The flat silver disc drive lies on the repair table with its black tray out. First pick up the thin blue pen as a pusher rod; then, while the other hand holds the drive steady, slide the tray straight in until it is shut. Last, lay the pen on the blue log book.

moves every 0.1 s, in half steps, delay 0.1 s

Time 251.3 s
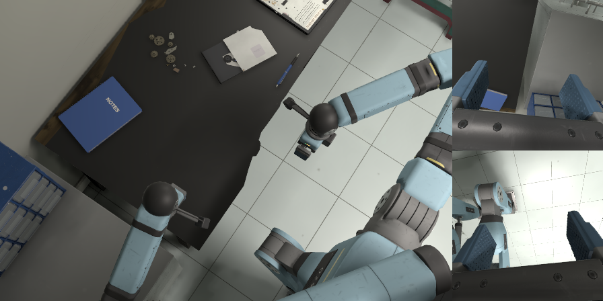C574 R574850354500600500555500584094e665773382 L478832300500600500445500417094e445826215

hold
R499502508500496500500 L503498508500496496500e498492502
R498506518500490500500 L508496519503490490500e496482506
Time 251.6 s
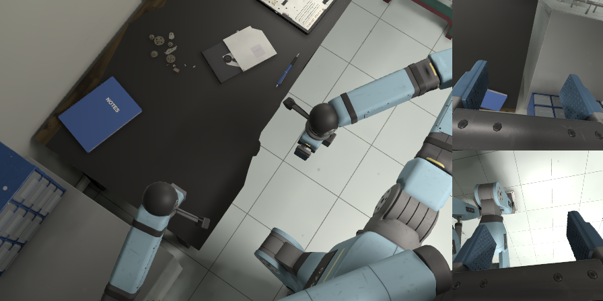C574 R574850354500600500554500584094e665773382 L479832300500600500445500416094e445826215

R499512536500480500500 L515494537505480482500e495474514
R498520552500470500500 L523490560508468473500e498472522
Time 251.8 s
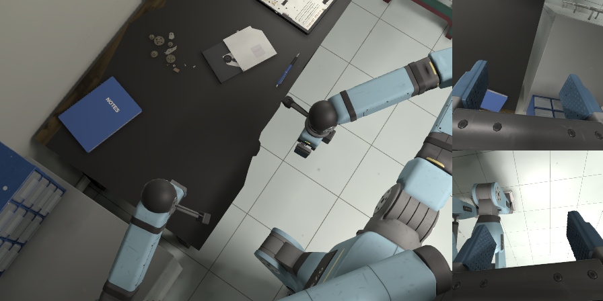C574 R574851357500600500550500587094e665772382 L480831303505600502450504414094e445824216

R496524568500460500500 L528484577511460465500e505474531
R497528580500454500500 L533484585513454461500e519498536
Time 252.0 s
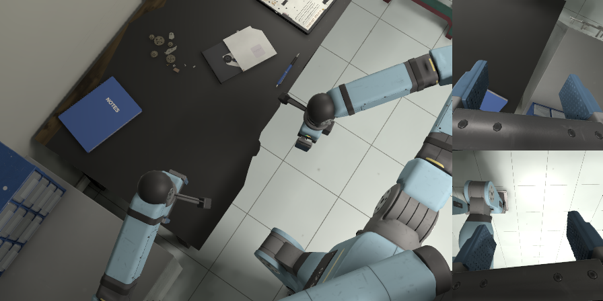C574 R574853363500600500538500592094e665771382 L483830310516599506463512408094e445821218

R497530586500452500500 L533482589513452459500e531524539
R497530586500450500500 L532482591516452457500e539536541
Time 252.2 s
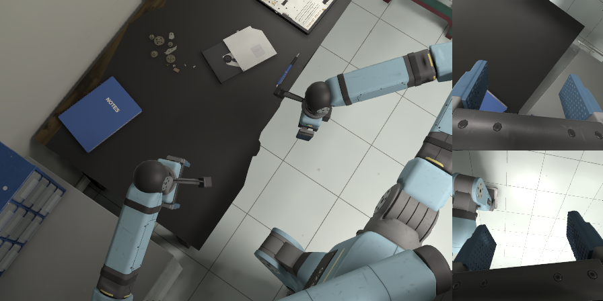C574 R573857372500600500521500598094e665770382 L486828320529595515482521404094e446820222

R497530586502450500500 L532482593516452457500e541536538
R497530586502450500500 L532480591513452459500
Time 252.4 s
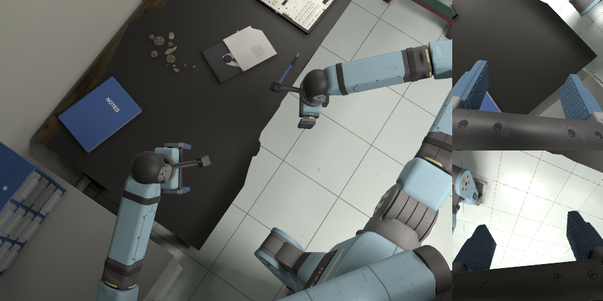C574 R573860382500600499501501600094e665773382 L490826330540588526504527404094e451824227

R497530586500450500500 L532480591513450459500
R497532586500450500500 L530480593515450459500
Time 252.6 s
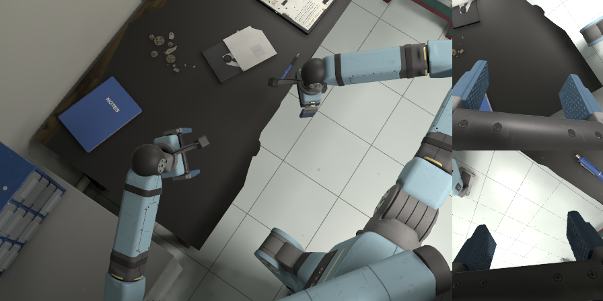C574 R573863392500600500482500598094e665778383 L493824340547580538526529408094e455827231

R495532586502450500500 L528480593516452457500
R495530586502450500500 L526480591516452457500
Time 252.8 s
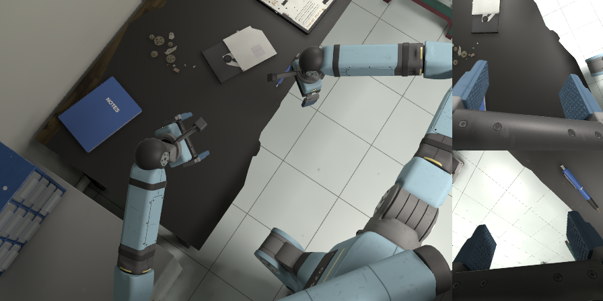C574 R572867401500600499464501593094e665787383 L496821350550570551547528416094e461831235

R497530586502450500500 L526480591515450459500
R497530586502450500500 L526478593513450459500
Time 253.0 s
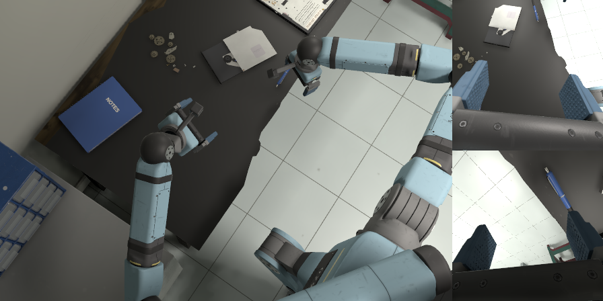C574 R572870411500600500446500584094e665798383 L499819360550558564565523428094e467834240

R495528580500454500500 L523480586513454461500
R494526572500458500500 L519482580513456463500e555514533
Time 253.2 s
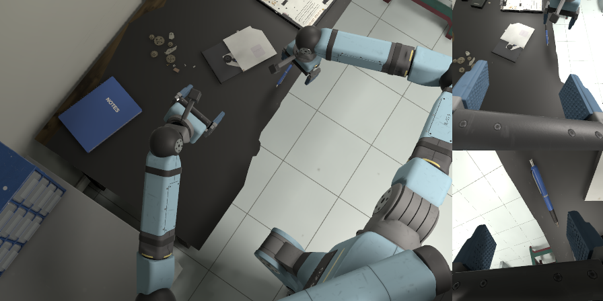C574 R572873420500600499432501573094e663807382 L502817370546548575580514442094e473837244

R495520556502466500500 L515486563510464471500
R497512536502478500500 L510488543508476481500
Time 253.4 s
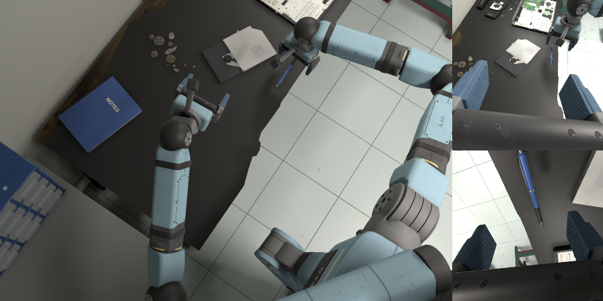C574 R571876428500600499421501562094e660814382 L504815379539539583589505455094e480838248

R498504520502488500500 L506492523507486489500
hold
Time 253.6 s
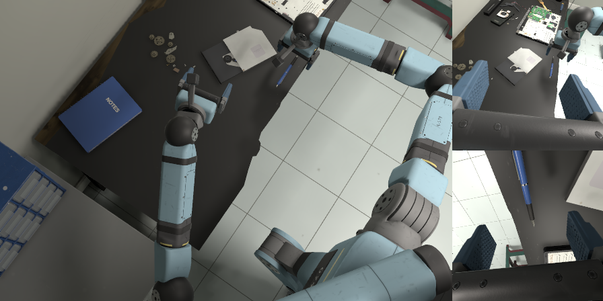C574 R571878431500600499417501556094e657816382 L505814383535534587593500462094e484838250

hold
R500502500502500500460 L500500500
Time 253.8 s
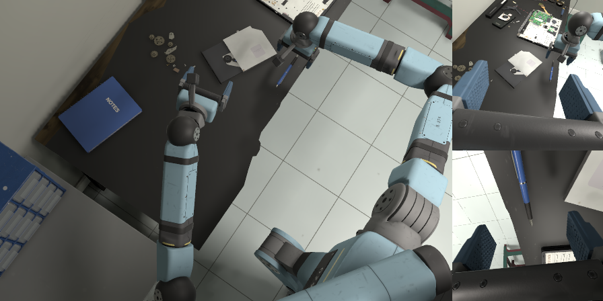C574 R571878431500600500417500555094e657817383 L505814383535533588593500463094e485839251

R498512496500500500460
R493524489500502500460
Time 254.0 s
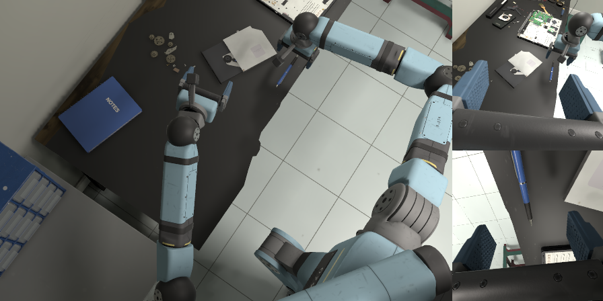C574 R571878431500600500416500555094e657817382 L505814383534533588593500463094e485839251

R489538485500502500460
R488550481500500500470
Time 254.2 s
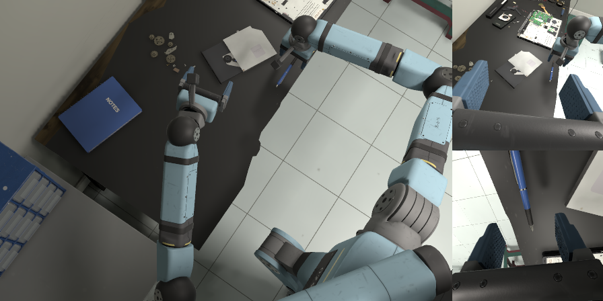C574 R570881430500600500417500556056e657818382 L505814383534533588593500463094e485839251

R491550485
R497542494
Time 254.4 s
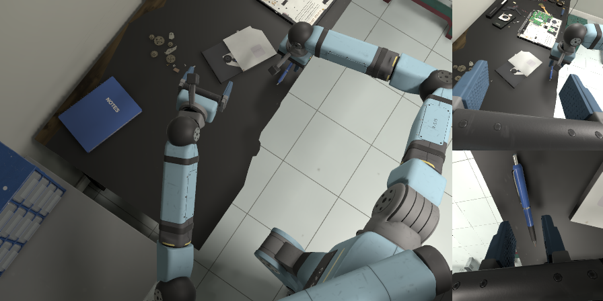C574 R569887428500600500417500555037e656822381 L505814383534533588593500463094e485839251

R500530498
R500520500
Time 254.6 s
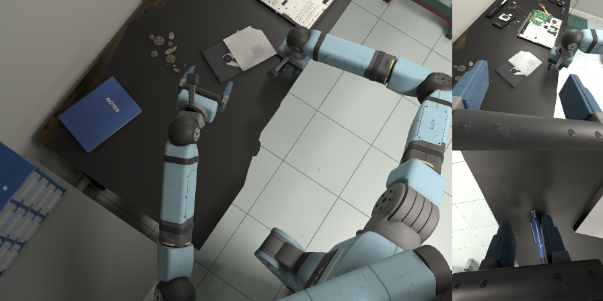C574 R568891427500600500417500556037e655824381 L505814383534533588593500463094e485839251

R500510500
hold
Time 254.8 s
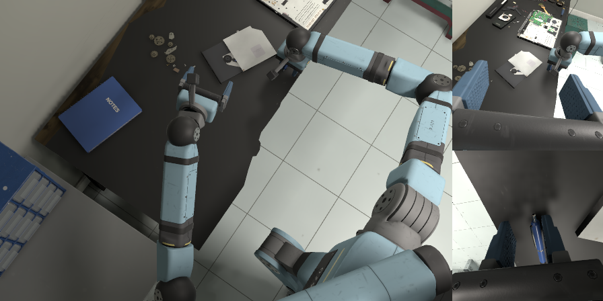C574 R568893427500600500417500556037e654825380 L505814383534533588593500463094e485839251

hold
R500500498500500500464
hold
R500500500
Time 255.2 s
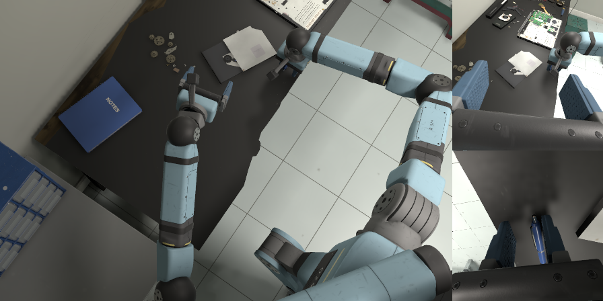C574 R569893427500600500417500556037e654826380 L505814383534533588593500463094e485839251

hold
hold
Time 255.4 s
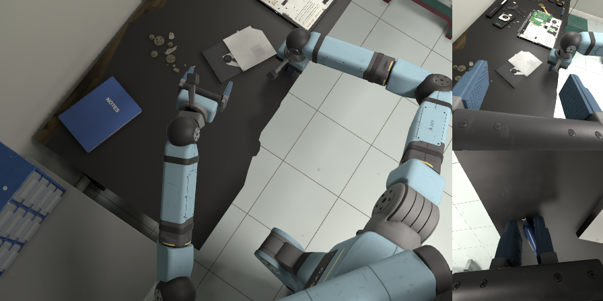C574 R569893427500600500417500556010e654826380 L505814383534533588593500463094e485839251

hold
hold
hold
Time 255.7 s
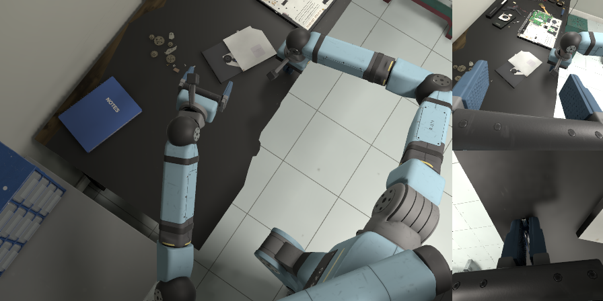C574 R569893427500600500417500556009e654826380 L505814383534533588593500463094e485839251

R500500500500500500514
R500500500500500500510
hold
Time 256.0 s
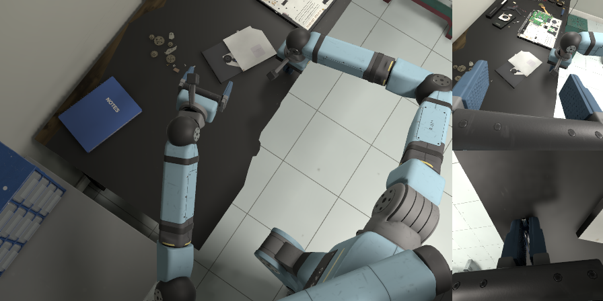C574 R569893427500600500417500556017e654826380 L505814383534533588593500463094e485839251

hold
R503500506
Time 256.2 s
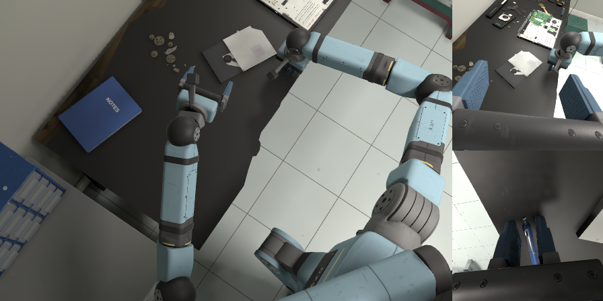C574 R569893427500600500417500556021e654826380 L505814383534533588593500463094e485839251

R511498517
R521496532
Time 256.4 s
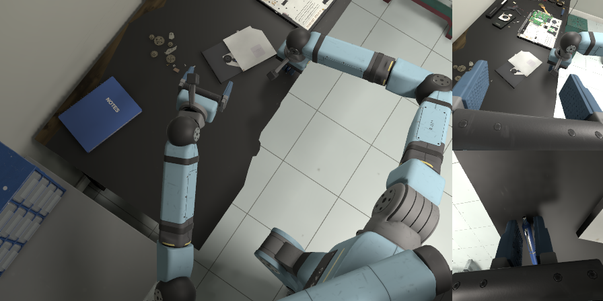C574 R569893428500600500417500556019e654826380 L505814383534533588593500463094e485839251

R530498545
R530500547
